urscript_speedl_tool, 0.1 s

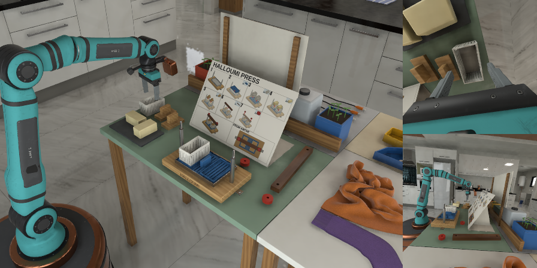R -230 822 1456, 1 100 0, -65 0 76, 78. Camera 913, 0 59 81, 100 0 0

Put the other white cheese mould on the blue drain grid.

speedl(in_tool([-0.001, -0.001, 0.088, 0.00, 0.00, 0.00]), a=5)
rq_move(74)
